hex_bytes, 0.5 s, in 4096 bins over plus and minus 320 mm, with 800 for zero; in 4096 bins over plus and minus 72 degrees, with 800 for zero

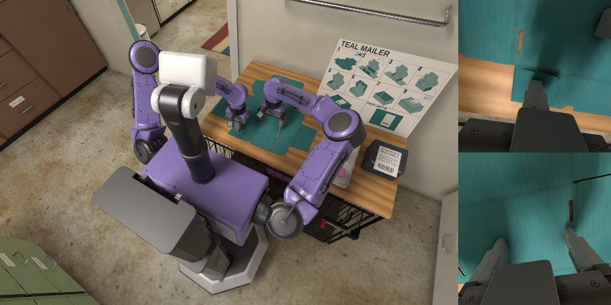R 143 783 646, 0 100 0, 86 0 -51, 91. L -8 778 616, 0 100 0, 86 1 -50, 0. Base. Camera 798, -6 85 53, 100 7 0

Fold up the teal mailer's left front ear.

80080080080080080008383468761D800800800FFF800800800
